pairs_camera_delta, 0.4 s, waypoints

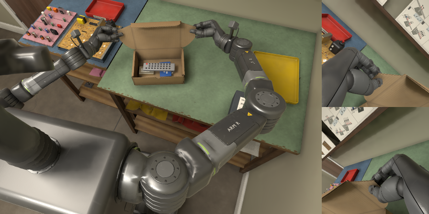R 134 -323 885, -92 -10 37, 26 -86 44, 0, tips 15 39 124, 20 51 126, 4 51 125, -12 51 122, -28 49 109. L -175 -315 907, 95 -17 25, 27 84 -47, 0, tips 16 -39 124, 22 -51 125, 4 -52 124, -12 -51 121, -28 -49 109. Base. Camera 1621, -7 -43 -90

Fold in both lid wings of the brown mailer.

R: position x=-3 y=+9 z=-5 rotation rx=+1.0 ry=+5.5 rz=+10.4 thumb thumb_x=+3 thumb_y=+27 thumb_z=-13 index index_x=-1 index_y=-17 index_z=-8 middle middle_x=+0 middle_y=-6 middle_z=-3 ring ring_x=+1 ring_y=-4 ring_z=-1 little little_x=+0 little_y=+0 little_z=+0 | L: position x=+6 y=+17 z=-9 rotation rx=-1.2 ry=-9.3 rz=-17.7 thumb thumb_x=+1 thumb_y=-27 thumb_z=-12 index index_x=-3 index_y=+17 index_z=-8 middle middle_x=+0 middle_y=+4 middle_z=-2 ring ring_x=+1 ring_y=+5 ring_z=-2 little little_x=+0 little_y=-1 little_z=+0 | base forward=+0 left=+0 turn_left=+0.0
